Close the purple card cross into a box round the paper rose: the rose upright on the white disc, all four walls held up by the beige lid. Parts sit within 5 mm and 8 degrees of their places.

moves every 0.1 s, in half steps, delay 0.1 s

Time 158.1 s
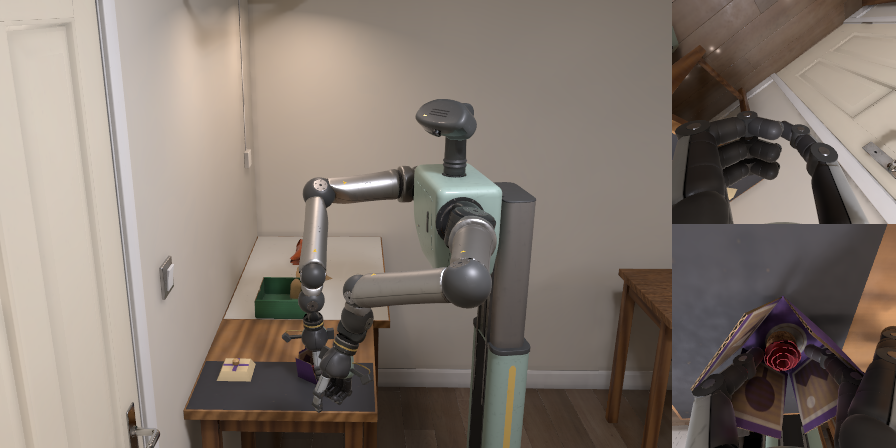C518 R486759702506600507490494599043t500469645i523602629m500529647r477601630e488636752 L490727604462591482446462425000t500500645i523489608m500489608r477489608e567633569

Rt500505500m500495500
R502498502502500500500t500502499
R501500504504500501500t500507498i500497502m500491498r500499500
Rt500503500i500501500m500498500r500501499
Rt500504500i500500501m500495499r500501499
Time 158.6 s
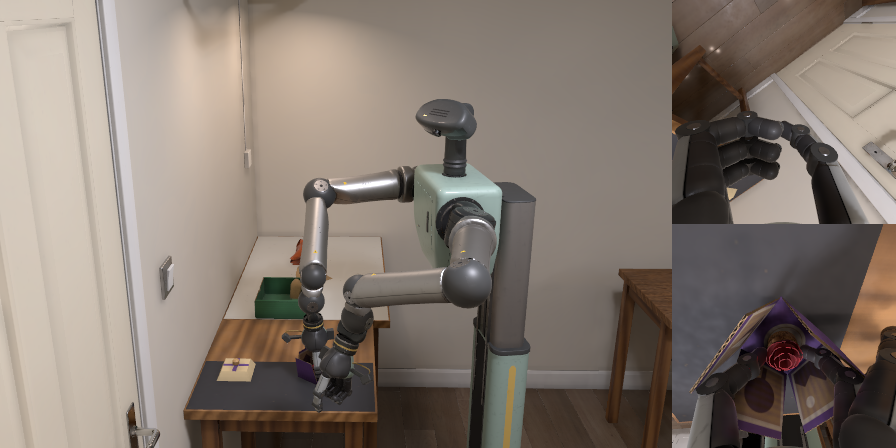C518 R486759702506599510490491599031t500474644i523601630m500523646r477599632e488636750 L490727604462591482446462425000t500500645i523489608m500489608r477489608e567633569

Rt500507498i500497503m500490497r500499500
Rt500509497i500494505m500486495r500496503
R502498502t500507498i500492507m500490497r500494505
Rt500505499i500493505m500493499r500495503
Rt500504499m500495499
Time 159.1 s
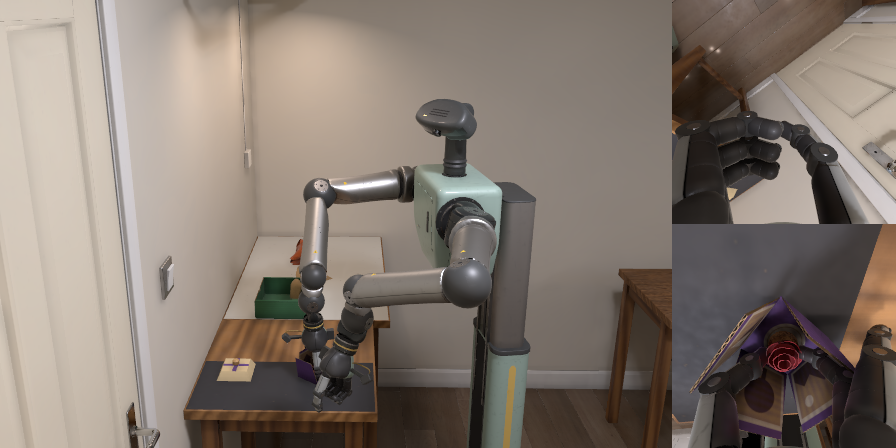C518 R486759703506599510490491599028t500476644i523592638m500521646r477591638e488636750 L490727604462591482446462425000t500500645i523489608m500489608r477489608e567633569

Rt500503500i500499501m500496500r500499500
Rt500502500i500499500m500498500r500499500
Rt500501500i500501500m500499500r500500501
Rt500500499m500500499
Rt500499500r500501500
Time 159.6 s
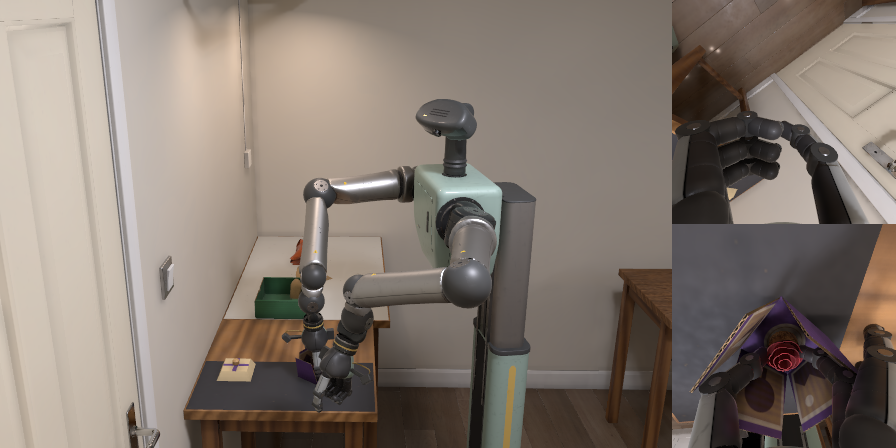C518 R486759702506599510490491599030t500475644i523592638m500522646r477591639e488636750 L490727604462591482446462425000t500500645i523489608m500489608r477489608e567633569

Rt500499500m500500499
Rt500498500m500501500
Rt500496500m500503500
Rt500496500m500504500
hold
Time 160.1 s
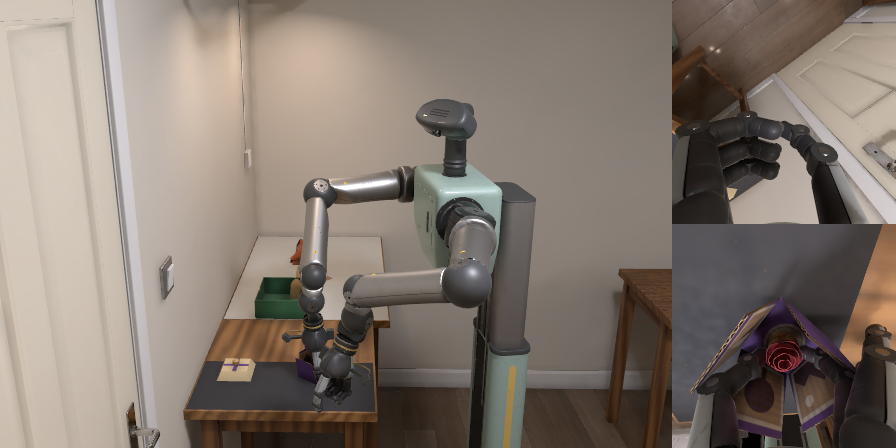C518 R486759703506599510490491599036t500471644i523592638m500525646r477591638e488636750 L490727604462591482446462425000t500500645i523489608m500489608r477489608e567633569

Rt500499500m500501500
Rr500498501
Rt500501500
Rr500499500
R502494502r500501499
R502488500
R500478500i500502499m500501500r500504498
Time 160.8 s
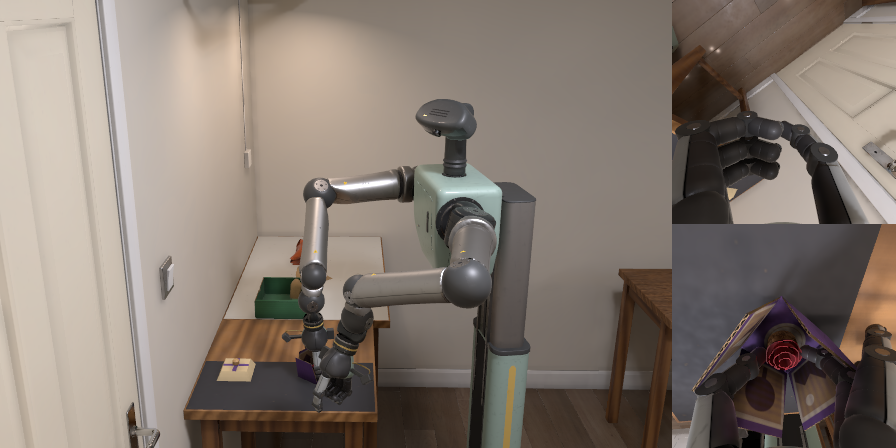C518 R486758702506599510490491599036t500472644i523592638m500526645r477590639e488636750 L490727604462591482446462425000t500500645i523489608m500489608r477489608e567633569

R500468500500500502500t500499500i500506495m500502501r500508495
R498456500495500503500i500506495r500509493
R500446498491500504500m500502501
R498438498489502506500i500505496
R498440498491508506500i500503497r500503498
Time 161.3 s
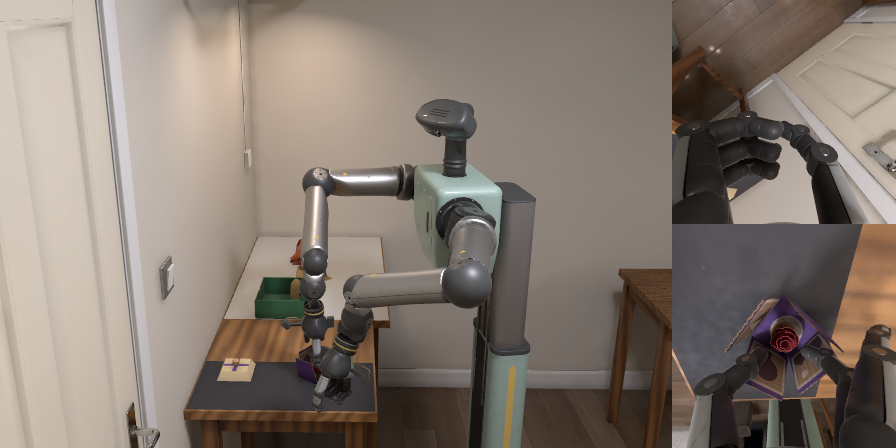C518 R485745701502600504490496599039t500471644i523595636m500528647r477597634e487626757 L490727604462591482446462425000t500500645i523489608m500489608r477489608e567633569

R500456500493532505500t500499501i500504497
R502474500495558503500i500504497r500504497
R504488503498574502500r500504496
R503496505500580500500i500504496
R503498505500568500500i500504496r500503497
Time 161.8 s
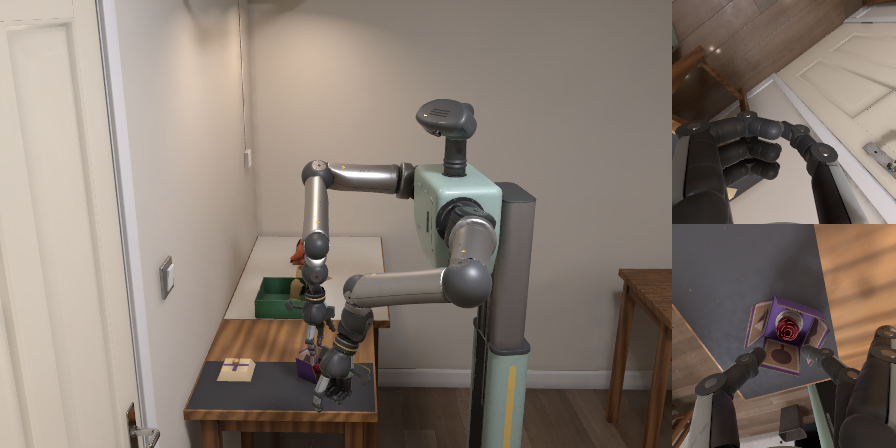C518 R485739701500600500544500590040t500470645i523599632m500528647r477599632e486627764 L490727604462591482446462425000t500500645i523489608m500489608r477489608e567633569

R504496503500548500500r500502498
R504498503500526500500
hold
hold
R502500500502484498500t500499500m500502500r500503498e500490490
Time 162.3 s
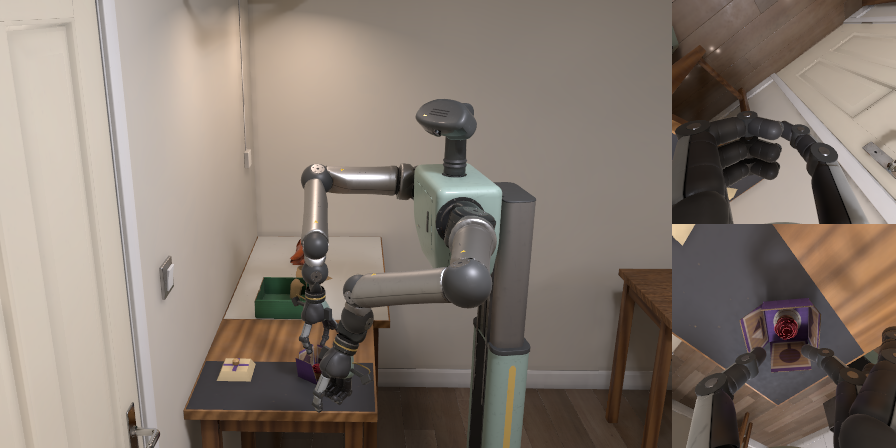C518 R485739701500600500563500578040t500470645i523603629m500528647r477598633e486629765 L490727604462591482446462425000t500500645i523489608m500489608r477489608e567633569

R502500500502466498500t500496500m500505500
R502502500503446496500r500504496
R502504500505432493500m500503500r500503497
R500506498505428493500
R502510500503434494500
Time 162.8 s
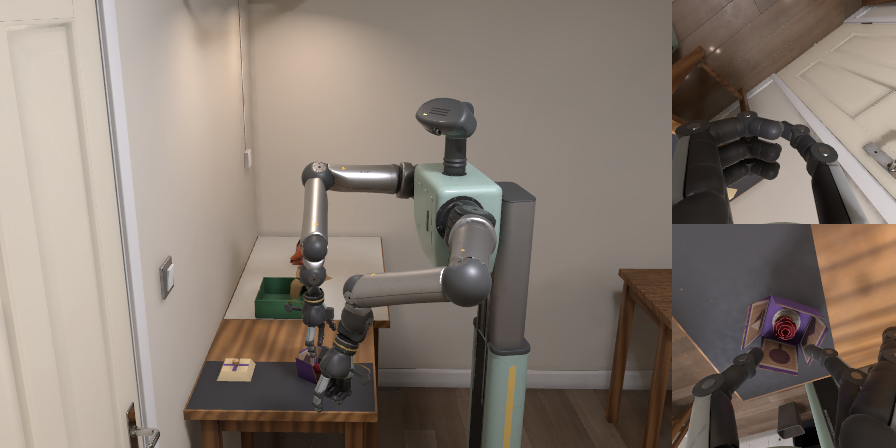C518 R485740701504600505516494599048t500466645i523603629m500532647r477602630e487625758 L490727604462591482446462425000t500500645i523489608m500489608r477489608e567632569

R502520502503456496500r500501499
R503534505502478498500
R505542507
R503544507
R503544505
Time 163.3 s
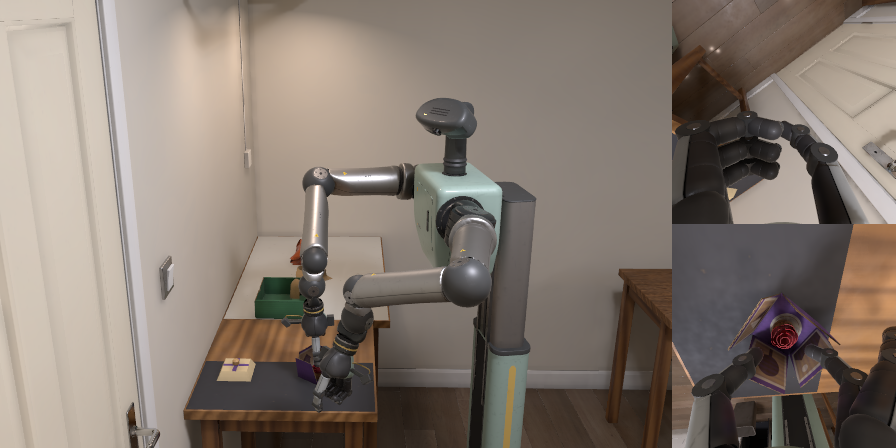C518 R486751702505600508494493600048t500466645i523603629m500532647r477602629e488630754 L490727604462591482446462425000t500500645i523489608m500489608r477489608e567632569

R505542505
R505534505
R503524505
R502516502
R502510502
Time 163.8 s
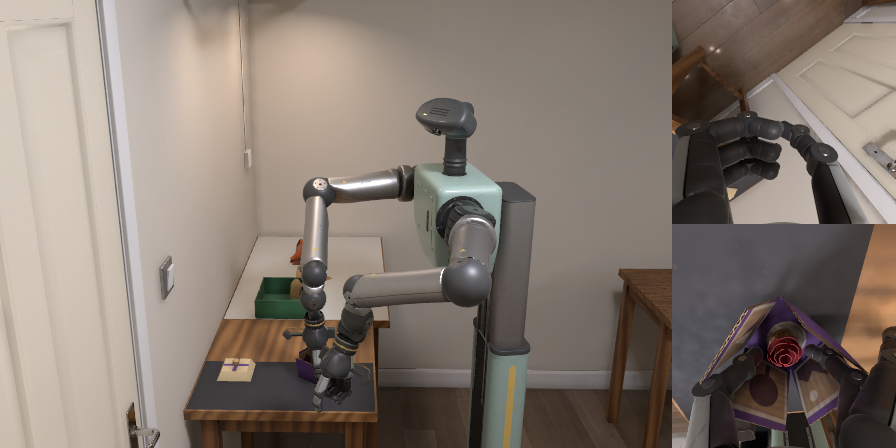C518 R486759702504600508494493600048t500466645i523603629m500532647r477602629e488637752 L490727604462591482446462425000t500500645i523489608m500489608r477489608e567632569

hold
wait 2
R501498504t500504500m500497500
R501498504502500500500t500505500m500495500
R503498505t500505500
R503498505504500503500t500506500m500495500
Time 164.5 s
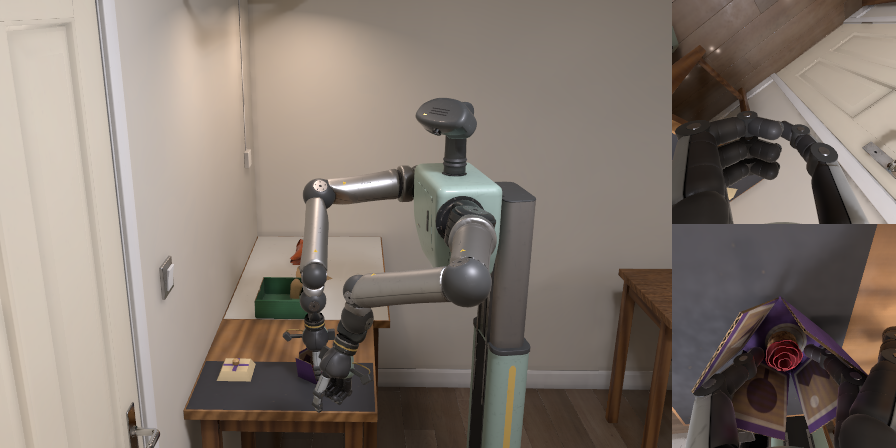C518 R486759702504600508494492599041t500470645i523603629m500528647r477602629e488637752 L490727604462591482446462425000t500500645i523489608m500489608r477489608e567632569

R501498506t500502500m500498500
R501498504504500501500t500505499i500498502m500493499r500498502
Rt500502500i500500501m500499500r500501500
R502500502t500503499m500497499r500500501
Rt500507498i500497502m500492498r500497502
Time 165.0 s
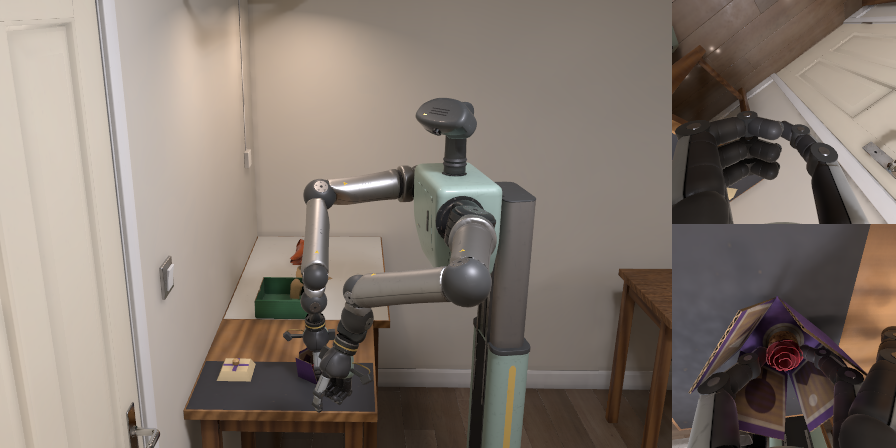C518 R486759703503599511494489599032t500474645i523603629m500524646r477603629e488637750 L490727604462591482446462425000t500500645i523489608m500489608r477489608e567632569

Rt500510497i500494505m500486496r500494505
Rt500507498m500491497r500496503
Rt500501500i500503498m500499500r500501499
Rt500498501i500507494m500503501r500504497
Rt500497501r500504497
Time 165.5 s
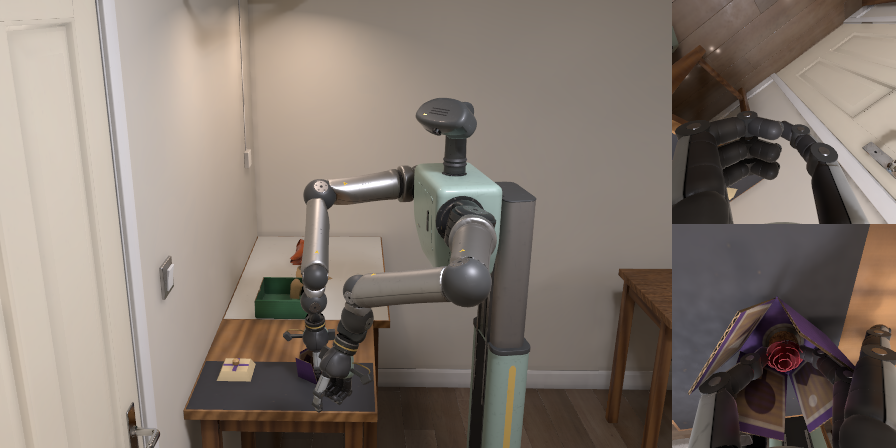C518 R486759703503599511494489599029t500476644i523597634m500523646r477600631e488637750 L490727604462591482446462425000t500500645i523489608m500489608r477489608e567632569

Rt500497500m500503500
Rt500497500
Rt500496500m500504500
Rt500493500m500506500
Rm500506500
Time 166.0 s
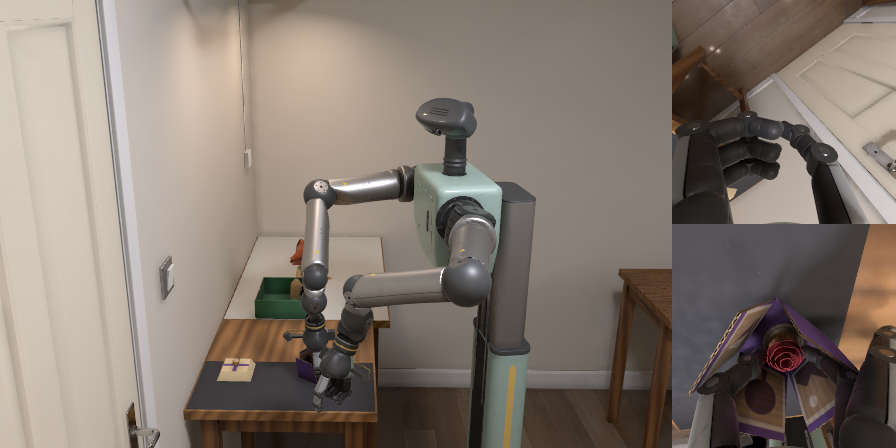C518 R486759703503599511494489599039t500471645i523600632m500528646r477602630e488637750 L490727604462591482446462425000t500500645i523489608m500489608r477489608e567632569

Rt500495500r500500499
Ri500503497
Rr500501499
Ri500504497
hold
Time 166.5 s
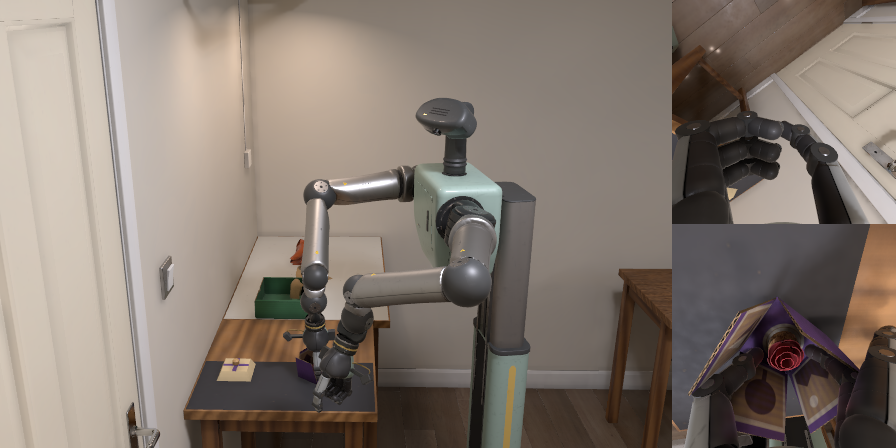C518 R486759703503599511494489599048t500466645i523600632m500532646r477603629e488637750 L490727604462591482446462425000t500500645i523489608m500489608r477489608e567632569

Ri500503497
Ri500501499
R502496502
R502488502e501486494
R502480502e501480496
